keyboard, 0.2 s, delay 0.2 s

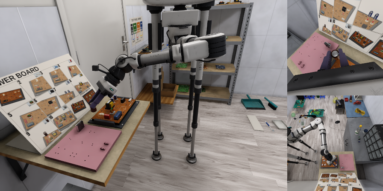R -244 351 607, -67 66 -34, -45 1 89, 23. Base. Camera 437, -3 47 88, 100 6 0

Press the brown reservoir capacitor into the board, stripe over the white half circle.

> d4 f8 w7 e4 x9
